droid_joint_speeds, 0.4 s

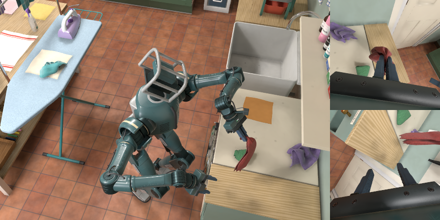R joints 125 66 -110 108 -64 48 -132, 513 -204 1044, 50 58 -64, -2 75 66, 60. L joints 120 23 -82 94 75 -90 69, 530 46 1163, 74 -4 -67, -4 -100 2, 6. Torso joints 282. Base. Camera 739 -856 2458, -37 49 -79, 79 61 0

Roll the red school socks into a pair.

[0.00, 0.00, 0.00, 0.01, 0.00, -0.01, 0.00, 0.46, -0.04, 0.52, 0.20, 0.31, 0.21, 0.11, -0.48, 0.94, 0.002, 0.000, 0.000, 0.000]
